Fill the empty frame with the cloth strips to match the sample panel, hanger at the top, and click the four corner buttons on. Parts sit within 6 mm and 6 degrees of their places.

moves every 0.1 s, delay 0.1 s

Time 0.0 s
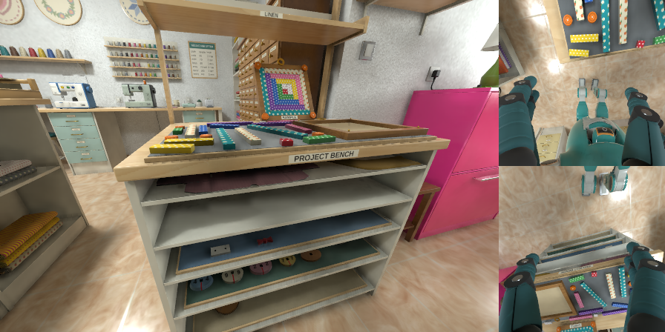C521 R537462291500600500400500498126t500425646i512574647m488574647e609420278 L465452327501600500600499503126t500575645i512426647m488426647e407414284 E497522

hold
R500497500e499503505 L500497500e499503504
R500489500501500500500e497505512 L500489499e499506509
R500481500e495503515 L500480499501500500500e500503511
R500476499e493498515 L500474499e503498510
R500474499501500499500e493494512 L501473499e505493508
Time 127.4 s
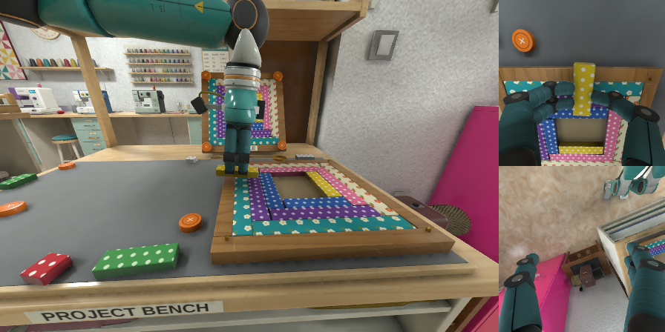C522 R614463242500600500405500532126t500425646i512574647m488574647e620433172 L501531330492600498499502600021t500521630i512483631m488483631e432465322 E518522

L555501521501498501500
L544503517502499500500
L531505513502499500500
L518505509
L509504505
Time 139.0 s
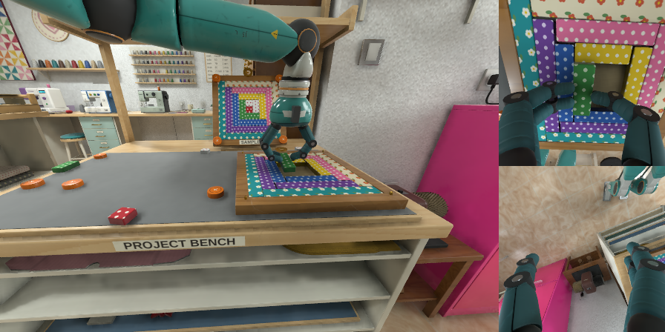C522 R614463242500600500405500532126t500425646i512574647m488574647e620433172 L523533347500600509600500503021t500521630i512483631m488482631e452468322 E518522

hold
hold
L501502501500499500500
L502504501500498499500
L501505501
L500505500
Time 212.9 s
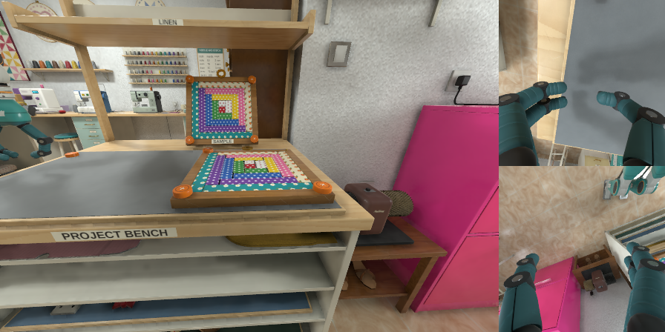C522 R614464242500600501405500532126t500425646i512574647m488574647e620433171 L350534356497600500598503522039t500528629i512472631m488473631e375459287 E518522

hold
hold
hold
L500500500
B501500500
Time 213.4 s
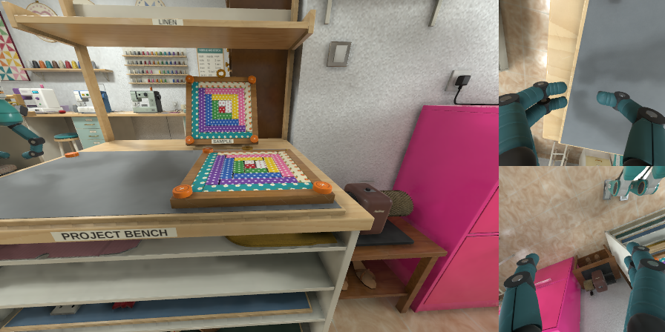C522 R614464242500600500405500532126t500425646i512574647m488574647e620433171 L349534356496600500598504521039t500528629i512472631m488473631e375459287 E518522

B509503500
B522508500
B536513500
L500504504499499500500 B546516501
B550517501
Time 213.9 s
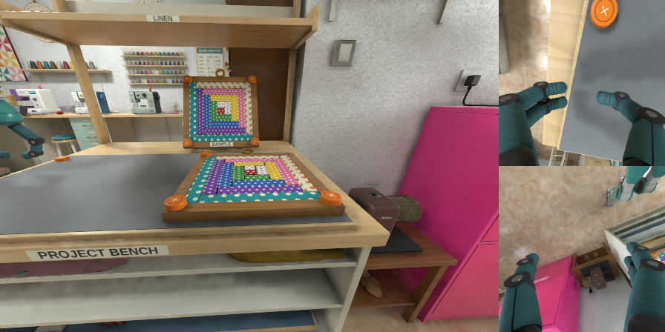C522 R614464242500600501405500532126t500425646i512574647m488574647e620433171 L349534356496600500597504522039t500528629i512472631m488473631e375459287 E518522

B548517500
B540514500
B528510500
B513505500
hold
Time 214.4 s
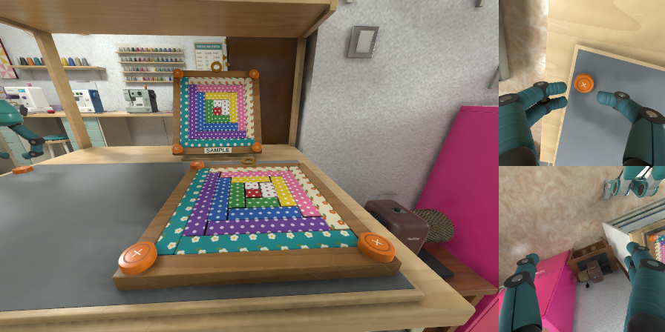C522 R614464242500600500405500532126t500425646i512574647m488574647e620433171 L349535356496600499597504522039t500528629i512472631m488473631e375459286 E518522

hold
hold
hold
hold
hold
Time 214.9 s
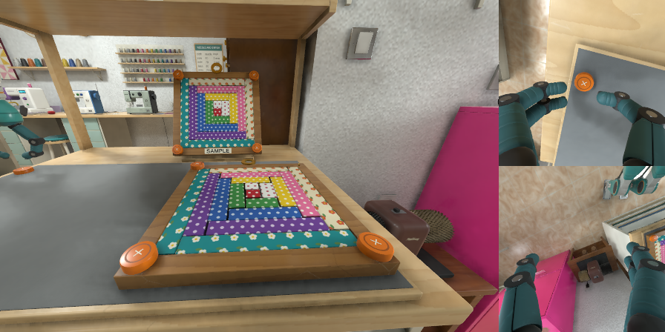C522 R614464242500600500405500532126t500425646i512574647m488574647e620433171 L349534356496600499597504522039t500528629i512472631m488473631e375459287 E518522

hold
hold
hold
L501504501
L501508502
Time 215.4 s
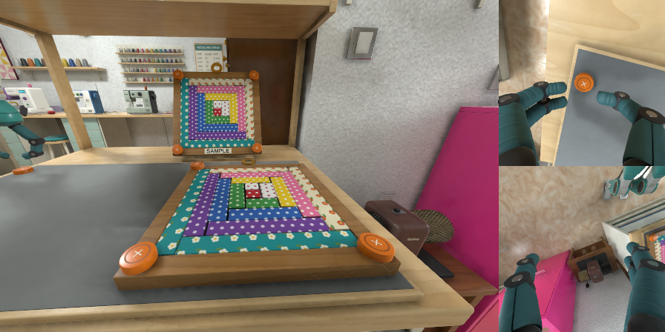C522 R614464242500600500405500532126t500425646i512574647m488574647e620433171 L349535356496600499597504522039t500528629i512472631m488473631e375459287 E518522

L501508502
L500506501
hold
hold
hold
hold
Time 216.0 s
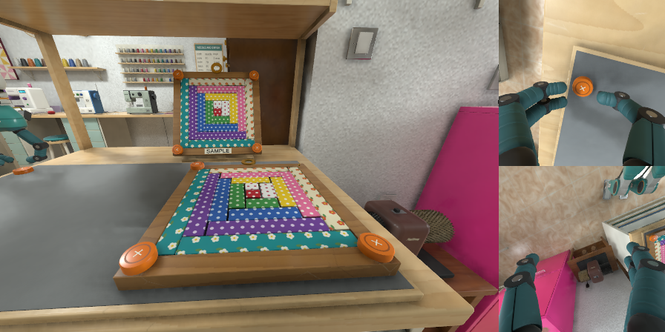C522 R614464242500600500405500532126t500425646i512574647m488574647e620433171 L349537356496600499597504522039t500528629i512472631m488473631e375461288 E518522

hold
L500507500500501500500
L500514500
L501513500
L501507500
hold
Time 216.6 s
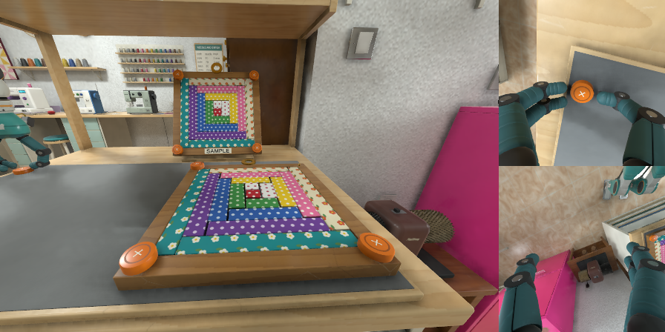C522 R614464242500600500405500532126t500425646i512574647m488574647e620433171 L349542356496600499598504522039t500528629i512472631m488473631e375463289 E518522

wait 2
L500501500t500495500i500505499m500506499
hold
L500501500i500505500
Lt500497500i500505500m500505500
Li500505500m500504500
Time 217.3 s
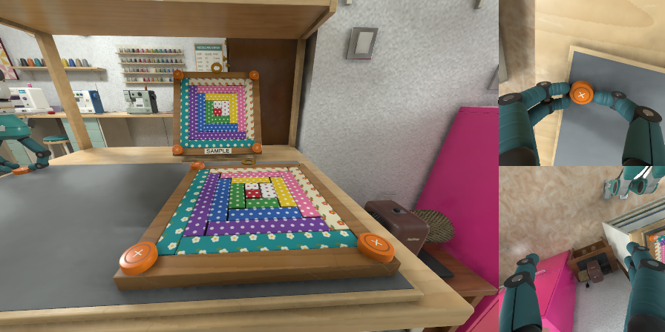C522 R614464242500600500405500532126t500425646i512574647m488574647e620433171 L349543356496600499598504521029t500524629i512477630m488478630e375463289 E518522

Lt500498500
Lt500500501m500500501
Lt500500499i500501499m500501499
Lt500498498i500502498m500503498
Lt500497498i500503498m500504498
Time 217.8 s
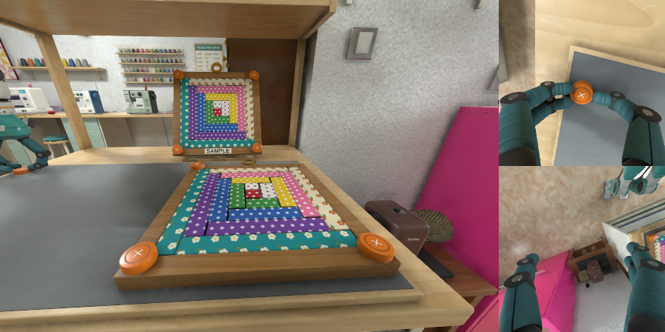C522 R614464242500600500405500532126t500425646i512574647m488574647e620433171 L349543356496600499598504521025t500523629i512481630m488481630e375463289 E518522

Lt500498499i500502499m500502499
Lt500496499i500503500m500504499
L500499500
L500495500
L500489500i500504499
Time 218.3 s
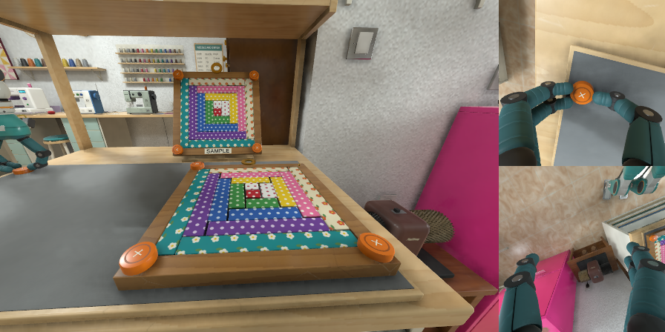C522 R614464242500600500405500532126t500425646i512574647m488574647e620433171 L349542356496600499598504521025t500523629i512481631m488481631e375463289 E518522

L505483500
L513481500500500499500
L529482500t500495498
L545486500
L555491500i500504498m500504499
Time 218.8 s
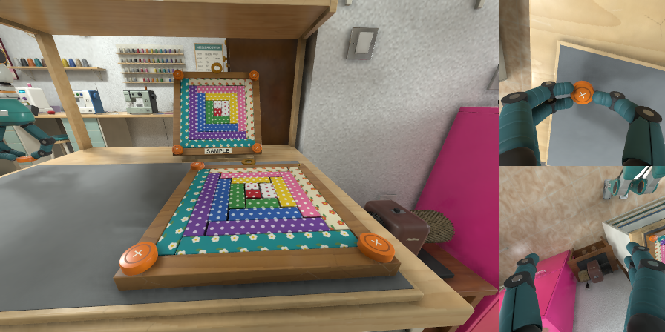C522 R614464242500600500405500532126t500425646i512574647m488574647e620433171 L361533356496600500598504521025t500523629i512481631m488481631e374455285 E518522

L561497501
L561500500500500499500m500505498
L561501500
L561500500
L561500500500499499500
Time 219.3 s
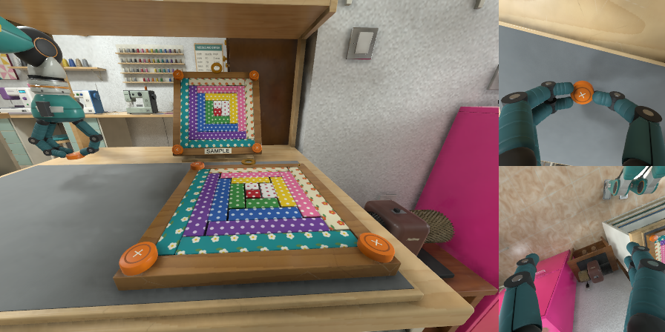C522 R614464242500600500405500532126t500425646i512574647m488574647e620433172 L395532355497600500598503521025t500523629i512481631m488481631e375454287 E518522

L561500500
L561500500500500499500e514510521
L562500500
L562500500500500499500
L561500500500500499500
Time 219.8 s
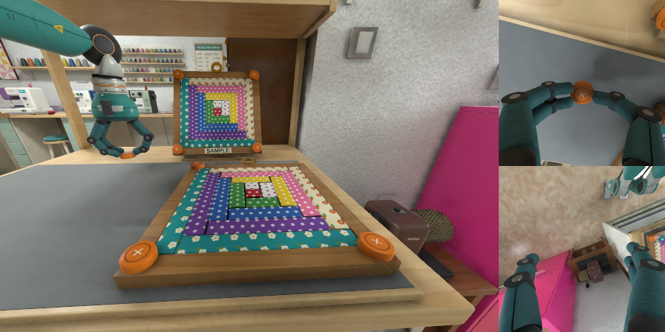C522 R614463242500600500405500532126t500425646i512574647m488574647e620433172 L432531355498600500598502522025t500523629i512481631m488481631e383461298 E518522

L562500500
L561500500500500499500
L561500500
L561500500500500499500e539510525
L561501499
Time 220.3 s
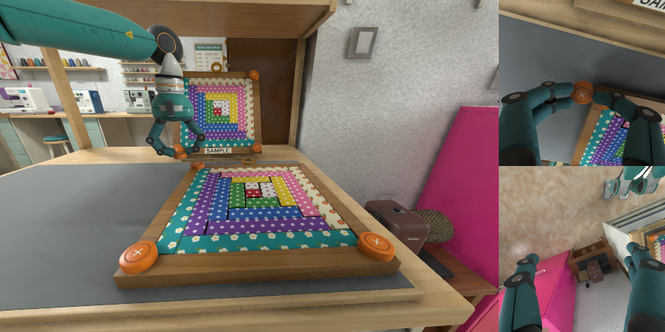C522 R614463242500600500405500532126t500425646i512574647m488574647e620433172 L466531354499600499598501522025t500523629i512481631m488481631e402469312 E518522

L560500499
L560500499
L561500500501500499500
L561500500
L561500500
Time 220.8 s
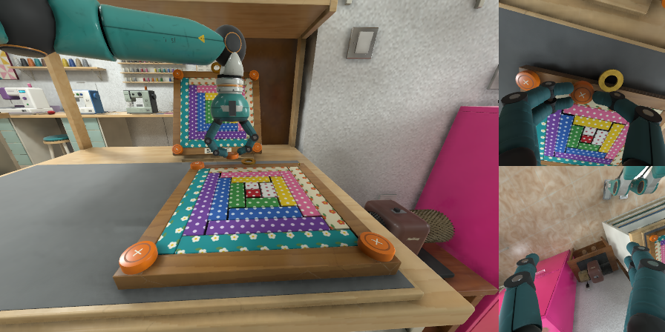C522 R614463242500600500405500532126t500425646i512574647m488574647e620433172 L497531353500600500598500522025t500523629i512481631m488481631e430473321 E518522

L560500500
L561500499
L560500499
L548503500501500499500
L534505500
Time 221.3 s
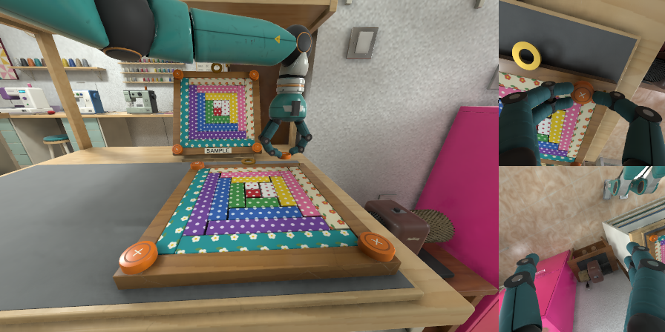C522 R614463242500600500405500532126t500425646i512574647m488574647e620433172 L528532352500600499598500522025t500523629i512481631m488481631e461474319 E518522

L520505500
L510503500
hold
hold
hold
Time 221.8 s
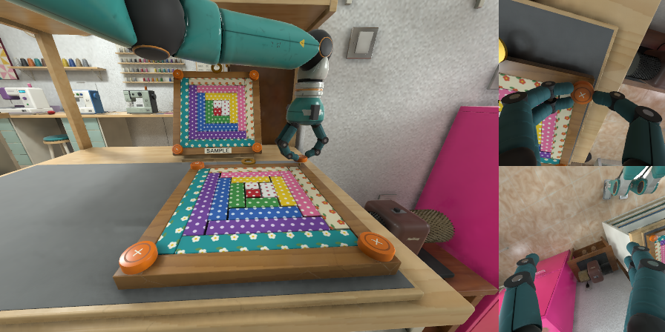C522 R614463242500600500405500532126t500425646i512574647m488574647e620433172 L534533352500600500598500522025t500523629i512481631m488481631e468474317 E518522

hold
hold
L500503500t500492496i500507496m500507497
L500505500499500500500t500488494i500509495m500510495
L500505499i500510495
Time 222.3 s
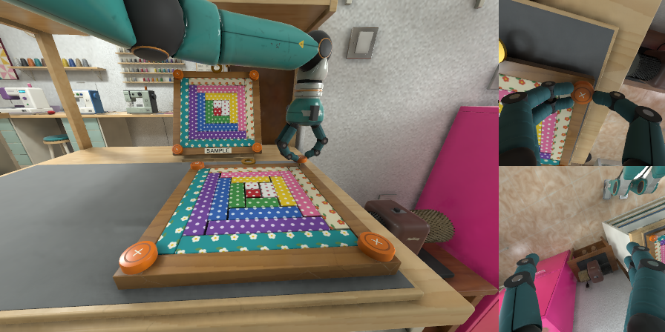C522 R614463242500600500405500532126t500425646i512574647m488574647e620433172 L534535352500600499598500522025t500523630i512481630m488481631e468475317 E518522

L500504499t500487494m500511495
L500504500
L500503500
L500502500
hold
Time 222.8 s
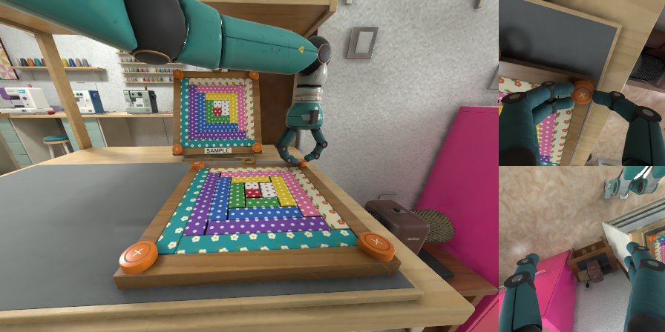C522 R614463242500600500405500532126t500425646i512574647m488574647e620433172 L534536352500600499598500522024t500523630i512481630m488481631e468475317 E518522

hold
hold
L500502500
L500503500
L500503500
L500504500
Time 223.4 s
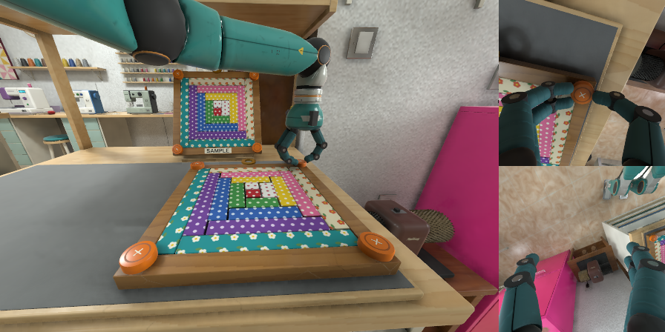C522 R614463242500600501405500532126t500425646i512574647m488574647e620433172 L534537352501600499598500522024t500523630i512481630m488481631e468476317 E518522

L500505500
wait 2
L500503500t500493497i500505498m500506498
L500502500t500499500i500501500m500501500
Lt500502500i500498500m500499500
L500501500t500503500i500497500m500497500
L500497500t500505500i500495500m500495500
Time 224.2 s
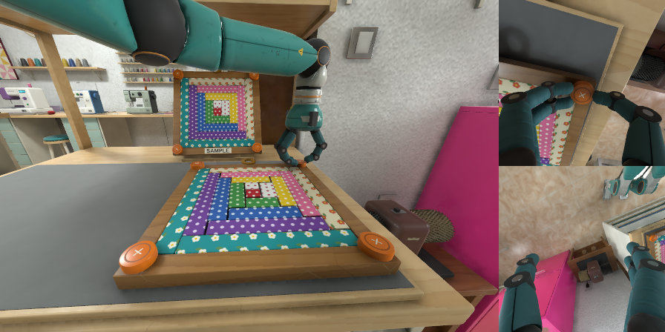C522 R614463242500600500405500532126t500425646i512574647m488574647e620433172 L534537352501600499598500522027t500524630i512480630m488480631e468476317 E518522

L500490500t500508500i500492500m500491500
L497482498t500506500i500492500m500492500
L493477495
L482471489t500501500
L471467482
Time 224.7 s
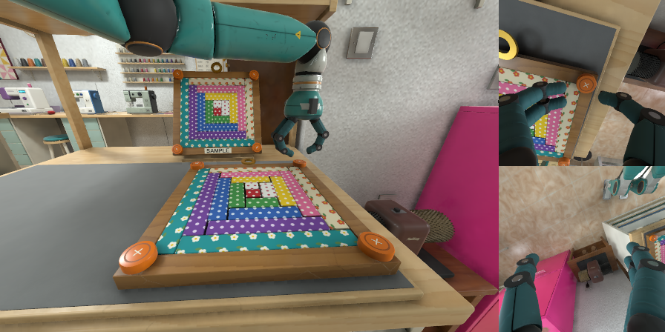C522 R614463242500600500405500532126t500425646i512574647m488574647e620433172 L530527350501600500598499522043t500531630i512471631m488471631e461471320 E518522

L460468475t500499500
L454469470
L453472470
L456477472
L464483477
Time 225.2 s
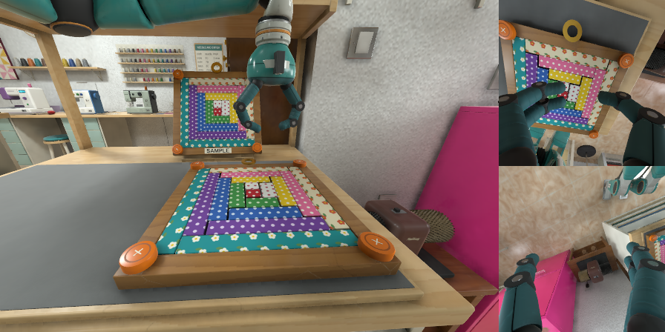C522 R614463242500600501405500532126t500425646i512574647m488574647e620433172 L506511335501600501598499522042t500530630i512471631m488471631e433465322 E518522

L473489483
L484494489
L492497494
L497499498499500500500
hold
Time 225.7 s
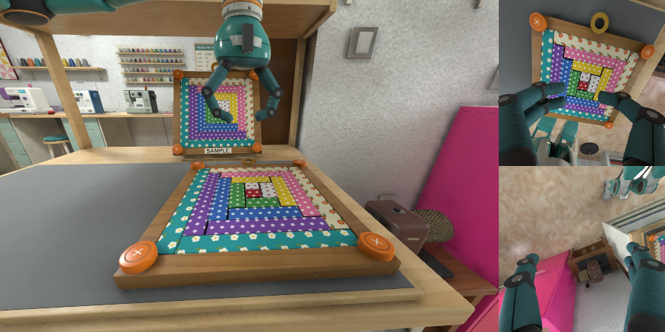C522 R614463242500600500405500532126t500425646i512574647m488574647e620433172 L498507330501600500598500522042t500530630i512471631m488471631e425463321 E518522

hold
hold
hold
hold
hold
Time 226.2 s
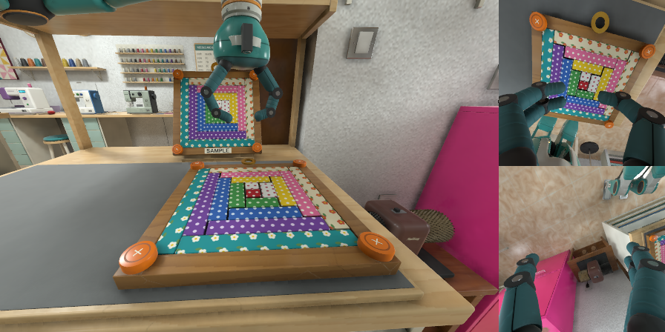C522 R614463242500600500405500532126t500425646i512574647m488574647e620433172 L498507330501600499598500522042t500530630i512471631m488471631e425463321 E518522

hold
hold
hold
hold
hold
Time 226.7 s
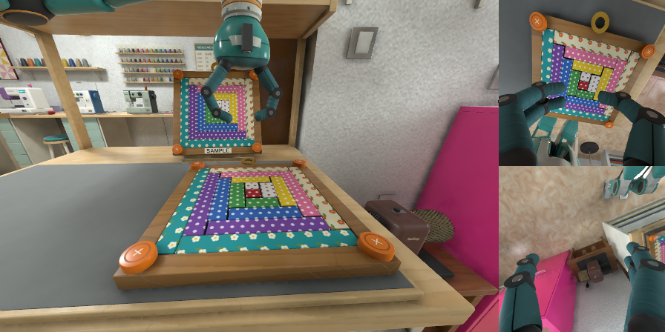C522 R614463242500600500405500532126t500425646i512574647m488574647e620433172 L498507330501600499598500522042t500530630i512471631m488471631e425463321 E518522

done
